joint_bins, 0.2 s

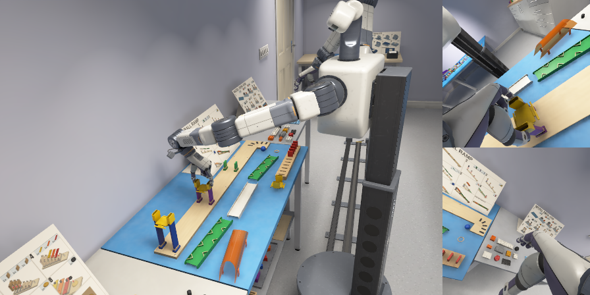R joints -7 146 -40 123 60 9 70, 409 -473 334, 0 0 -100, 100 0 0, 96, tips 15 -12 123, 21 106 124, 4 106 125, -13 107 122, -28 104 102. L joints 71 34 -90 46 -79 105 24, 543 349 118, 1 0 -100, 98 21 0, 48, tips 15 -4 125, 15 -88 126, 6 -45 62, -10 -42 56, -22 -41 51. Torso joints 789. Base. Camera -291 1254 842, 56 -71 -42, -81 -58 -9

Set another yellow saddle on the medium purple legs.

128 128 128 128 128 128 128 255 128 128 128 128 128 128 128 128 128 128 128 128 128 128 128 128 128 128 128 128 128 128 87 128 137 128 127 119 128 128 128 128 128 127 128 128 128 128 128 128 128 128
